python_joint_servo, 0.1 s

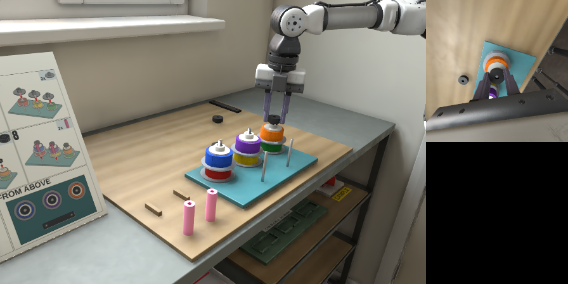R joints 74 107 -84 127 107 -84 113, 612 -51 105, 0 0 -100, -87 -50 0, 29. Torso joints 564. Base. Camera 185 676 404, 59 -70 -41, -74 -67 7
arm.servo_j([1.285, 1.872, -1.470, 2.213, 1.876, -1.472, 1.977])
arm.gripper.move(0.029)
torso.move(0.564)
base.move(0.000, 0.000, 0.000)

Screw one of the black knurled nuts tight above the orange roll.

arm.servo_j([1.284, 1.892, -1.480, 2.212, 1.886, -1.456, 2.170])
arm.gripper.move(0.019)
